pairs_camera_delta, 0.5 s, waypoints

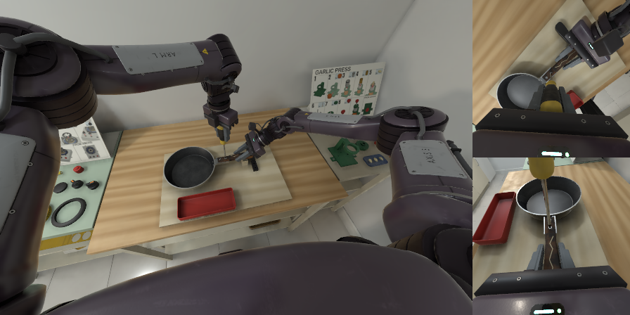R 7 -7 706, -75 51 42, -21 -78 58, 29. L -49 -82 588, 2 59 80, 79 48 -37, 29. Base. Camera 633, 0 -60 -80

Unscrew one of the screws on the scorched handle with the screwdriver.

R: position x=+0 y=+0 z=+0 rotation rx=+0.0 ry=+0.1 rz=+0.0 grip=-29 | L: position x=-1 y=+2 z=+1 rotation rx=-0.2 ry=-36.2 rz=-47.8 grip=-29 | base forward=+0 left=+0 turn_left=+0.0
